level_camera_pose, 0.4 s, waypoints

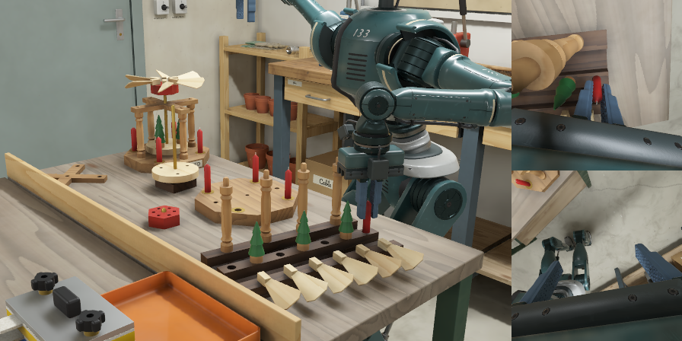R -29 140 1818, 0 100 0, -28 0 96, 110. L 211 434 1061, 0 100 0, 98 0 21, 13. Base. Camera 500, 0 32 95, 100 -1 0
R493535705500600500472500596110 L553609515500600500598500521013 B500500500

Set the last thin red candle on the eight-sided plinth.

L553600515500600500598500521000
